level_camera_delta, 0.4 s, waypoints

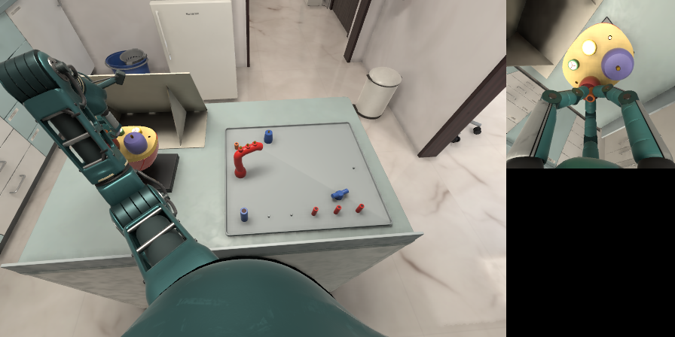R -363 429 414, -10 98 14, 26 16 -95, 8, tips 0 -12 151, 11 6 152, -11 7 152. Base. Head -5 54. Camera 1506, 0 81 58, 100 0 0

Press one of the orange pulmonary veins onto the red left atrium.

R500505500500500500512t500521488i467485474m533485474 B500500500 E501500
